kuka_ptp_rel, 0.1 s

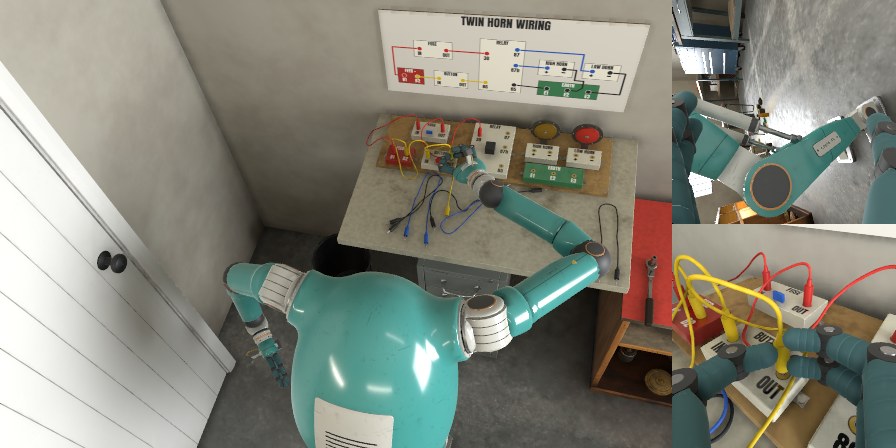R joints 86 64 -59 109 -157 28 -33, 663 -48 923, 74 62 -26, 65 -76 4, 4, tips 0 -13 131, 12 7 131, -12 9 132. L joints 46 56 -112 53 -20 69 -1, 23 370 455, -68 -63 -38, 25 29 -93, 126, tips 0 75 145, 12 -74 147, -12 -74 147. Torso joints 361. Base. Camera -509 -291 2340, 50 29 -82, 29 -94 -16

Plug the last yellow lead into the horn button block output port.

R: PTP_REL {A1 -0.37, A2 -0.38, A3 0.60, A4 -0.10, A5 1.02, A6 0.39, A7 -1.39}
R: GRIP(0.0)
R: SET_thumb({thumb_x 0.0, thumb_y 5.0, thumb_z -4.0})
R: SET_index({index_x 0.0, index_y -4.0, index_z -3.0})
R: SET_middle({middle_x 0.0, middle_y -4.0, middle_z -3.0})
L: PTP_REL {A1 0.19, A2 0.30, A3 -0.03, A4 0.50, A5 -0.06, A6 -0.18, A7 0.07}
SET_torso({t1 -1.2})
